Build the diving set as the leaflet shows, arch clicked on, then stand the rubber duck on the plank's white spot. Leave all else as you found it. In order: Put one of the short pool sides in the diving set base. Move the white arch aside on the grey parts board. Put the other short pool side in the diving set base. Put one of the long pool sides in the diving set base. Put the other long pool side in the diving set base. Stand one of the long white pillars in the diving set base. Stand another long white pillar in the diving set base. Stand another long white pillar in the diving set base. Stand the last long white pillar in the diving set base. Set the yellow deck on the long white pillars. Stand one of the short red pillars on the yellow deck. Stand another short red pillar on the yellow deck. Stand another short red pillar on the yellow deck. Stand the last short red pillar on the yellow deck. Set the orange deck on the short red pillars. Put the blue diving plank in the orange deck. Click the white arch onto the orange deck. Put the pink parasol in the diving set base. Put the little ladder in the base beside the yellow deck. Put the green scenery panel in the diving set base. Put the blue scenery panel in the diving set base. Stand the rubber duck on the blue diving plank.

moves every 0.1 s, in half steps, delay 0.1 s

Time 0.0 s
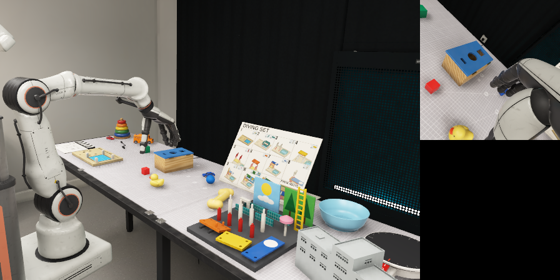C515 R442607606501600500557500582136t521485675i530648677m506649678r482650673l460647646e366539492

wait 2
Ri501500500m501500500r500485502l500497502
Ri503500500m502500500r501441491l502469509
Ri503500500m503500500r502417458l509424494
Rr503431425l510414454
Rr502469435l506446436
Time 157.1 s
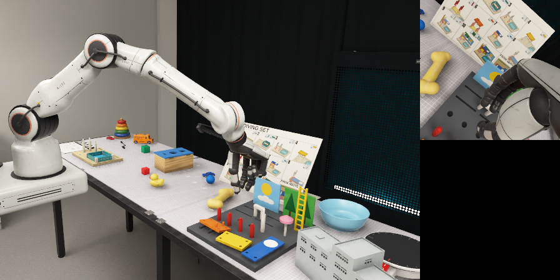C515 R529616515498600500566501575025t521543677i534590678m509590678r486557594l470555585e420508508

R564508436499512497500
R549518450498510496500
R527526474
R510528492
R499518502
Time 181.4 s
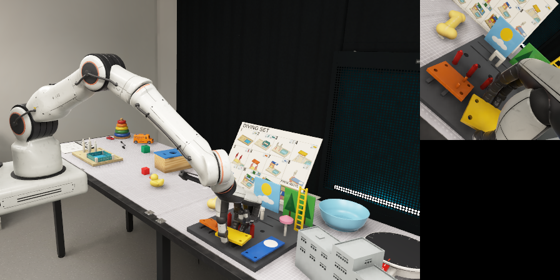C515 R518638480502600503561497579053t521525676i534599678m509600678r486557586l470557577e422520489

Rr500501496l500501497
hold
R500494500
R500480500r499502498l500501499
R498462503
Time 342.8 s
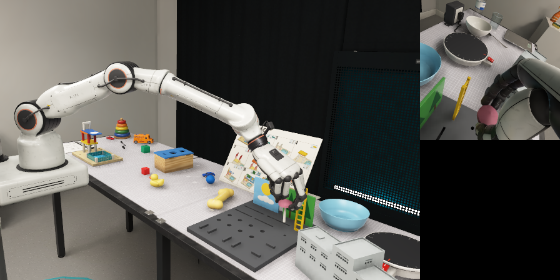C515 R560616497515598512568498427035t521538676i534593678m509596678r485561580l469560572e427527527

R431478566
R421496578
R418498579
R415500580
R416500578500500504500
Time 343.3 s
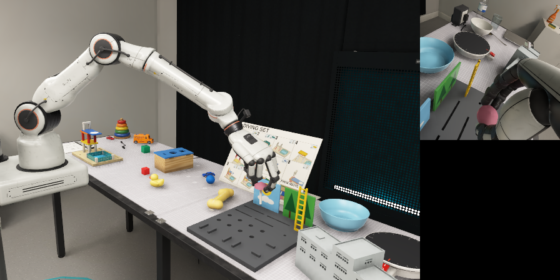C515 R541611516516598512568498427035t521538676i534593678m509596678r485561580l469560572e414505536

R416500578
R416500578
R413500579
R414500577
R413500576
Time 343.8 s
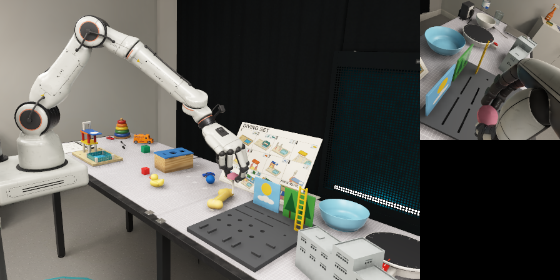C515 R518611536515598511568498427035t521538676i534593678m509596678r485561580l469560572e399492544

R410500577
R411502575
R414502574
R412502573502500504500
R412500573
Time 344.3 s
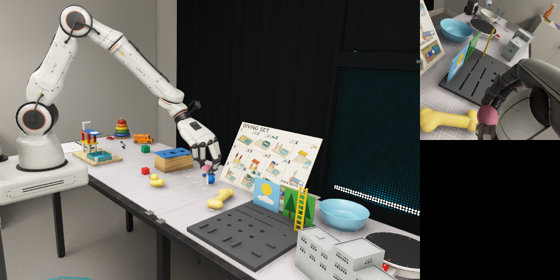C515 R495611557515598511568498427035t521538676i534593678m509596678r485561580l469560572e384484550

R409500574
R409500574
R410502572
R411502571
R411502571
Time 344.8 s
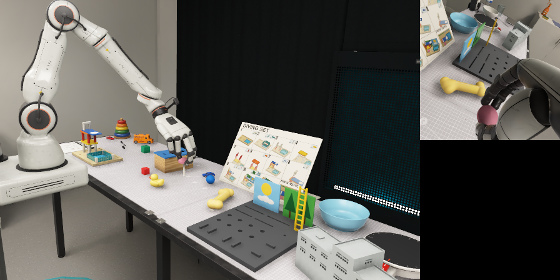C515 R471611577515598511568498426035t521538676i534593678m509596678r485561580l469560572e370479554

R409502571
R410502570
R410502570
R411502568
R410502570
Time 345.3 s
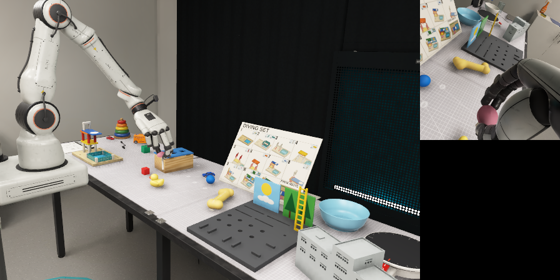C515 R447611596515598511567498426035t521538676i534593678m509596678r485561580l469560572e361477556

R410502570
R408502569
R409502567
R409500567
R411500568
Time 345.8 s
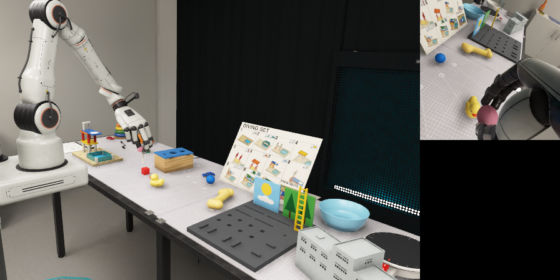C515 R422611615515598511567498426035t521538676i534593678m509596678r485561580l469560572e356478560

R409502567
R408502564504500505500
R406500568
R407500566
R407502563
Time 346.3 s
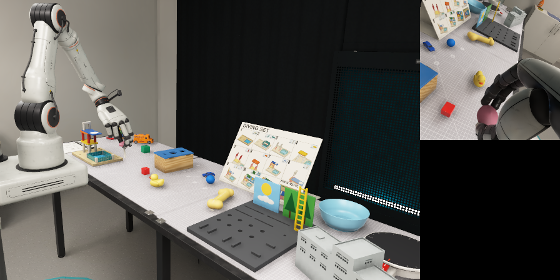C515 R398611633515598512567499426035t521538676i534593678m509596678r485561580l469560572e352480569

R407502563
R408500561501498505500
R407500563
R405500562
R405500562
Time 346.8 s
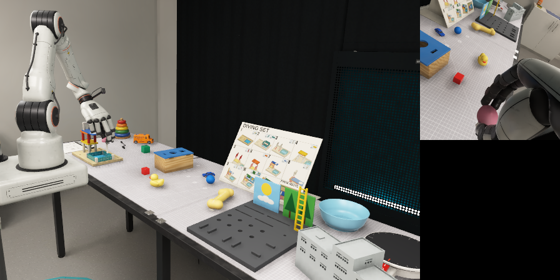C515 R372611651514598512567499426035t521538676i534593678m509596678r485561580l469560572e345485581

R406500560
R402500558
R403502557
R402502558
R404500559
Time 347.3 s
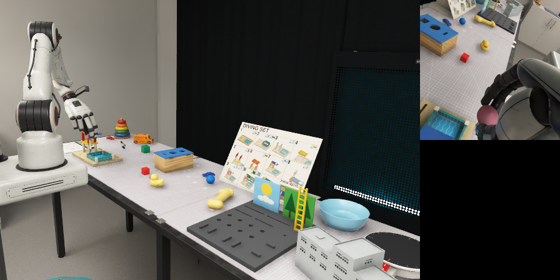C515 R346611667514598512567499426035t521538676i534593678m509596678r485561580l469560572e334494594

R401500560
R404502559
R417512558502500504500
R435522554
R460532548
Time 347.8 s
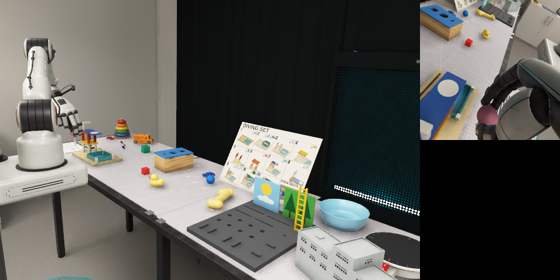C515 R322612683514598512567500426035t521538676i534593678m509596678r485561580l469560572e322509606

R483540541
R500546535
R509548531
R511544525
R509536520
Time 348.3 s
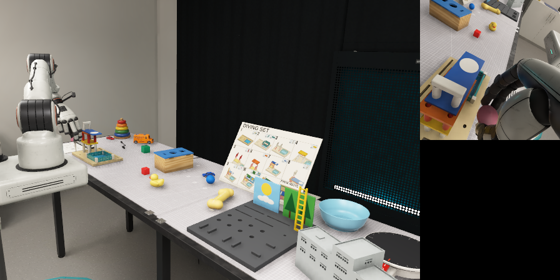C515 R320624694513598512567500426035t521538676i534593678m509596678r485561580l469560572e319524616

R507520511
hold
hold
hold
hold
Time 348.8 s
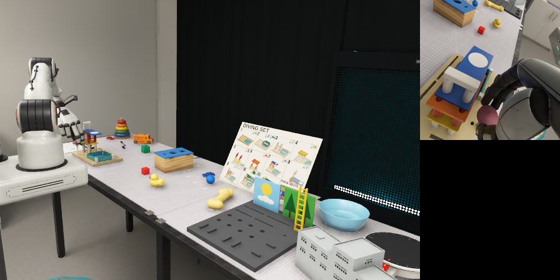C515 R321628696513598513567501426035t521538676i534593678m509596678r485561580l469560572e319528618

hold
hold
R503498495
R505498496
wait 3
R505498503
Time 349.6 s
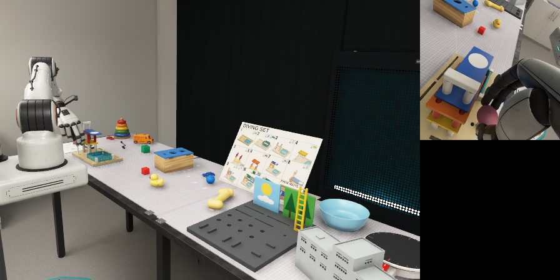C515 R321628696513598513567501426035t521538676i534593678m509596678r485561580l469560572e319528618

R509498508497498501500
R511500509495498501500
R509500508496498502500
R505502503
R503502499
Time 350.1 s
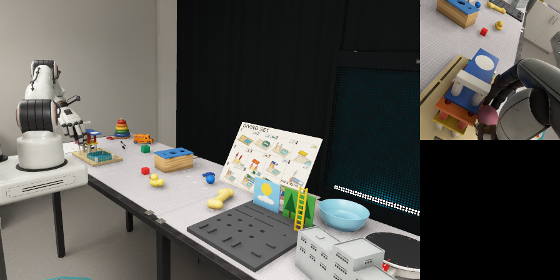C515 R323628698511599510568500427035t521538676i534593678m509596678r485561580l469560572e320531619

R501504498
R501504498
R499504497
R499506497
hold
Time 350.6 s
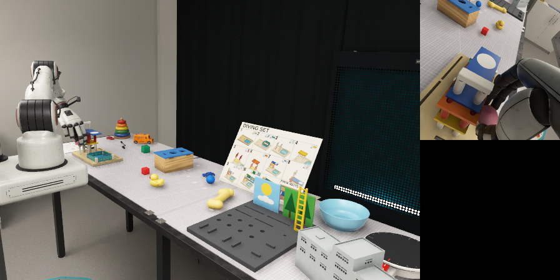C515 R323629698511599510568500427035t521538676i534593678m509596678r485561580l469560572e320532620

hold
hold
hold
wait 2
R501502498
R501506498
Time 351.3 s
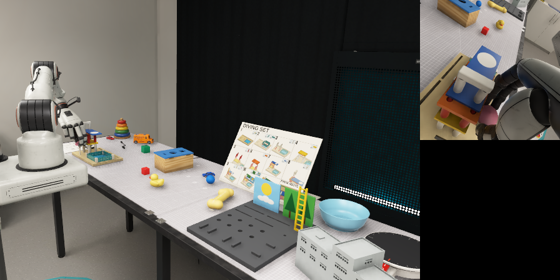C515 R323630698511599510568500427035t521538676i534593678m509596678r485561580l469560572e320532620

R502508497
R501506498t501507499i500496499m499496499
R501502498500500500500t500503500i500499500m500499500
Rt500499500i500501500m500501500
Ri500502500m500502500
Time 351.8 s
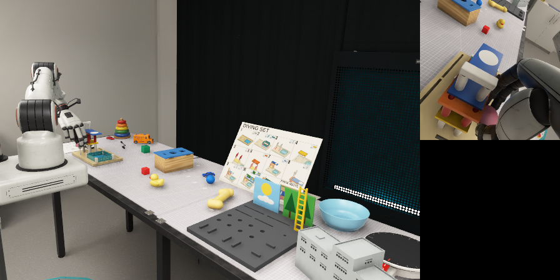C515 R323632698512599510568499427036t521537677i534593678m509597678r485561580l469560572e320533620

Rt500498500i500502500m500502500
Rt500498500i500502500m500503500
Rt500495500i500507500m500505500r500499502l500499502
Rt500494500i500509500m500506500r501496504l500500504
Rt500495500m500503500r500498508l501498505
Rm500501500r500499506l502497508
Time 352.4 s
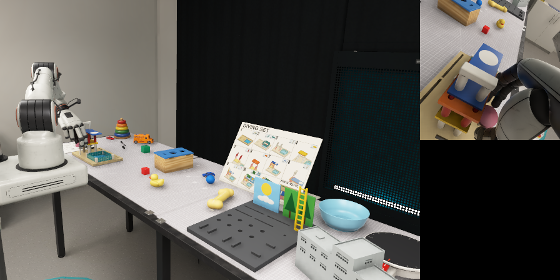C515 R323632698512599510568500427051t521531677i534602678m509604678r486558583l468559575e320533620

Rr500500504
Rr500500503l500500502
Rr500500503l500500503
Rr500500503
Rr500500503
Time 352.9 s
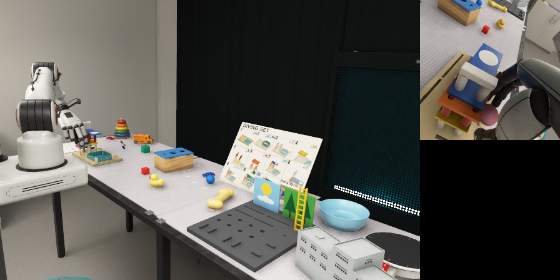C515 R323632698512599510568500427054t521529677i534604678m509604678r486557590l469556583e320533620

Rr500500503l501499501
hold
R499498495
R496492488
R490482478
R485472466
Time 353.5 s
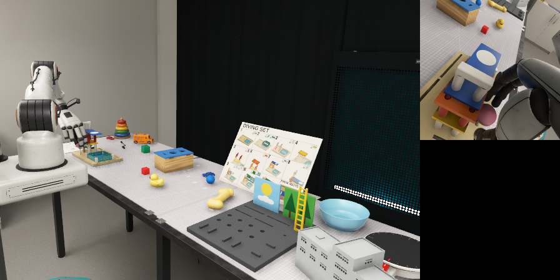C515 R323631697511599510568500427054t521529677i534604678m509604678r486557594l470555585e320532620

R482468456
R483472462
R489480475
R496490488
hold
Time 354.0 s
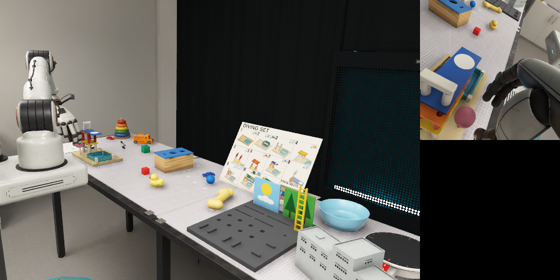C515 R319625689511599511569500427054t521529677i534604678m509604678r486557594l470555585e319521614

hold
B500499500
R502498497 B500491500
R502498497 B500476500
B501461500
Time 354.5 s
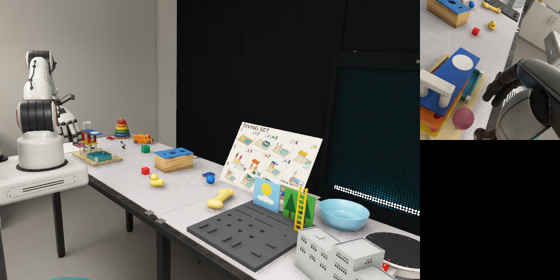C515 R320625687512599510568499427054t521529677i534604678m509604678r486557594l470555585e320521613

B501454499
B501454499
B501464500
B501480500
hold
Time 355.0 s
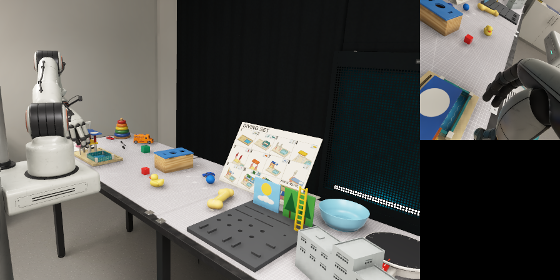C515 R336624671511599511568500427054t521529677i534604678m509604678r486557594l470555585e335521597

hold
hold
hold
hold
hold
